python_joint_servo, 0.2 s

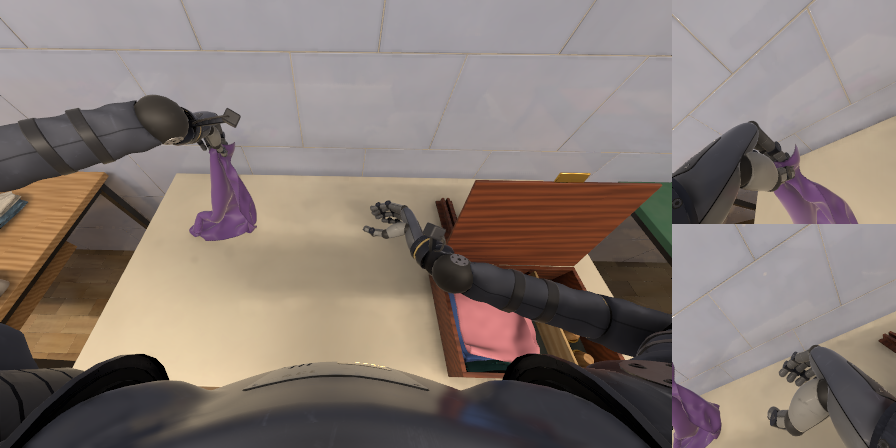R joints 22 58 -66 130 -25 -40 151, 449 -90 221, 35 84 -42, 92 -39 0, 45, tips 15 17 124, 21 77 125, 4 77 125, -13 78 122, -28 79 110. L joints 94 60 -101 109 44 -61 74, 608 288 304, 18 2 -98, -97 -16 -18, 0, tips 15 -39 125, 20 -50 126, 5 -49 125, -13 -47 122, -27 -49 110. Torso joints 813. Base. Head 0 57. Camera 120 0 711, 54 0 -84, 0 -100 0
right.servo_j([0.386, 1.011, -1.146, 2.264, -0.442, -0.704, 2.639])
right.gripper.move(0.045)
right.move_thumb(0.015, 0.017, 0.124)
right.move_index(0.021, 0.077, 0.125)
right.move_middle(0.004, 0.077, 0.125)
right.move_ring(-0.013, 0.078, 0.122)
right.move_little(-0.028, 0.079, 0.110)
left.servo_j([1.635, 1.042, -1.764, 1.897, 0.770, -1.066, 1.289])
left.gripper.move(0.000)
left.move_thumb(0.015, -0.039, 0.125)
left.move_index(0.020, -0.050, 0.126)
left.move_middle(0.005, -0.049, 0.125)
left.move_ring(-0.013, -0.047, 0.122)
left.move_little(-0.027, -0.049, 0.110)
torso.move(0.813)
base.move(0.000, 0.000, 0.000)
head.move(-0.001, 0.999)

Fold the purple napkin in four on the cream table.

right.servo_j([0.386, 1.011, -1.146, 2.264, -0.441, -0.704, 2.638])
right.move_index(0.021, 0.076, 0.125)
right.move_ring(-0.012, 0.078, 0.122)
right.move_little(-0.027, 0.079, 0.110)
left.servo_j([1.685, 1.045, -1.746, 1.942, 0.815, -1.084, 1.247])
left.move_thumb(0.018, -0.071, 0.110)
left.move_index(0.019, -0.032, 0.118)
left.move_middle(0.005, -0.042, 0.121)
left.move_ring(-0.013, -0.048, 0.122)
left.move_little(-0.027, -0.050, 0.110)
